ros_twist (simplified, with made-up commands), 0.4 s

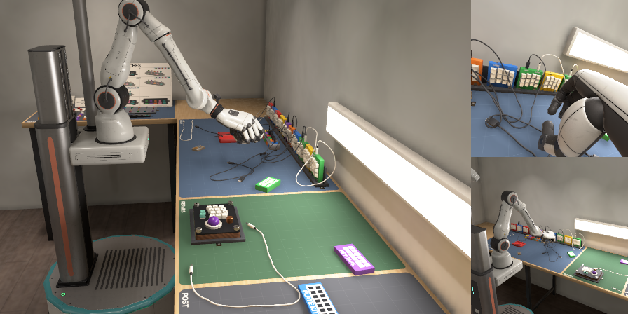R 633 -93 94, 38 11 -92, 82 -51 28, 4, tips 24 48 155, 25 85 157, 9 62 106, -14 57 94, -31 55 85. Base. Camera 353 -1754 659, 12 93 -35, 99 -12 1

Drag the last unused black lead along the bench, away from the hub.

twist: {linear: {x: 0.017, y: 0.073, z: -0.065}, angular: {x: 0.39, y: 0.34, z: -0.42}}
gripper: {position: 0.004}
thumb: {thumb_x: 0.000, thumb_y: 0.000, thumb_z: 0.000}
index: {index_x: 0.000, index_y: 0.000, index_z: 0.000}
middle: {middle_x: 0.000, middle_y: 0.000, middle_z: 0.000}
ring: {ring_x: 0.000, ring_y: 0.000, ring_z: 0.000}
little: {little_x: 0.000, little_y: 0.000, little_z: 0.000}
cmd_vel: {linear: {x: 0.000, y: 0.000}, angular: {z: 0.000}}
